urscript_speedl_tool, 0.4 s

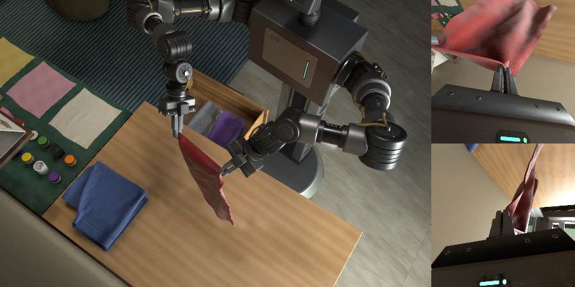R -157 1185 644, -6 76 -65, 80 43 42, 3. L -4 1183 508, -63 76 -15, 56 31 -77, 4. Base. Camera 2482, -2 89 46, 100 3 0

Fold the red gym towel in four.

speedl(in_tool([0.000, 0.000, -0.002, 0.00, 0.00, 0.00]), a=5) # right
rq_move(255) # right
speedl(in_tool([0.002, 0.000, 0.000, 0.00, 0.00, 0.00]), a=5) # left
rq_move(247) # left
set_base([0.000, 0.000, -0.002])
